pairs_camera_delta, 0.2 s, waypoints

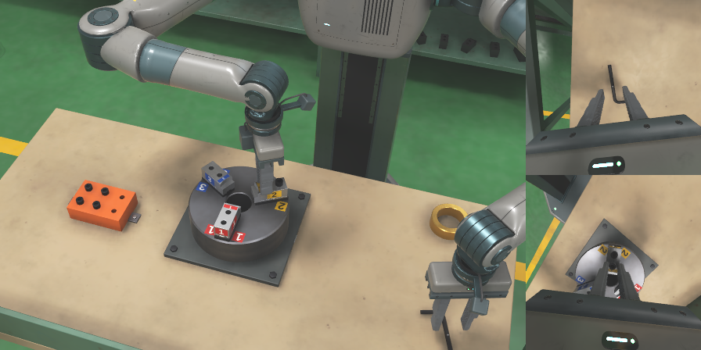R 3 16 1336, 1 66 75, 22 74 -64, 22. L 347 271 1217, 1 67 74, -100 2 0, 44. Base. Camera 1137, -1 -67 -75

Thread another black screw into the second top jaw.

R: position x=+11 y=-11 z=+10 rotation rx=-0.6 ry=+0.2 rz=+0.0 grip=-3 | L: position x=+2 y=+3 z=+0 rotation rx=+0.2 ry=-0.1 rz=+0.1 | base forward=+0 left=+0 turn_left=+0.1
